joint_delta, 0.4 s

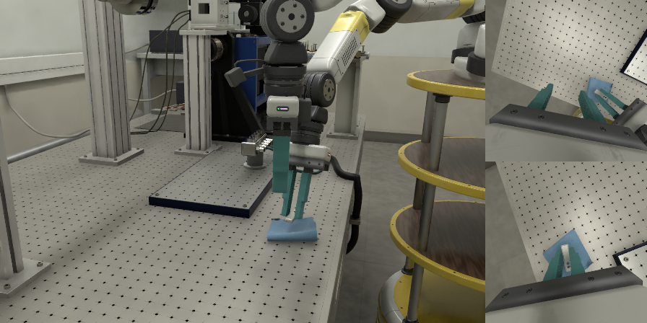R joints -39 94 28 47 -39 34 -14, 515 479 28, 6 35 -93, 99 -17 0, 17. L joints 63 57 28 74 -39 51 -12, 513 624 151, 0 0 -100, 20 -98 0, 60. Camera 371 1317 395, 28 -92 -29, -96 -29 1

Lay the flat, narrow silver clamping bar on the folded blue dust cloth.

R495542506451504503478483
